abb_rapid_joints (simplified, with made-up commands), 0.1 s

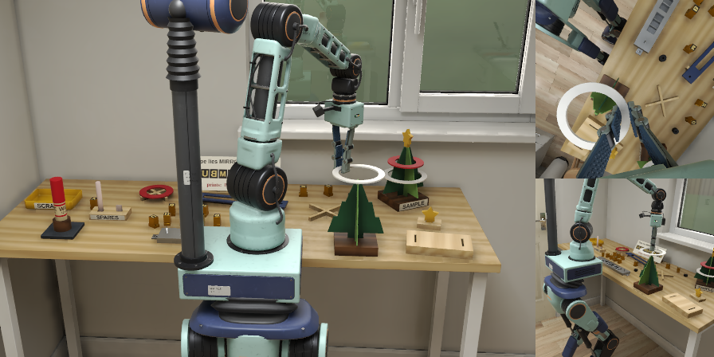R joints 39 6 8 114 -1 60 14, 364 -209 1034, 0 0 -100, 71 71 0, 17. Torso joints 330. Base. Camera -1332 -130 1658, 93 7 -37, 7 -100 -1
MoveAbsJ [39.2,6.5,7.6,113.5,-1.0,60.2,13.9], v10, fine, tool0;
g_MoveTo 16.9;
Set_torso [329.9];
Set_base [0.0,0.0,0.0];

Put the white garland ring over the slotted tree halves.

MoveAbsJ [39.1,6.8,7.6,113.9,-1.1,59.5,13.9], v20, fine, tool0;
g_MoveTo 10.0;
Set_base [-0.2,-0.1,0.0];
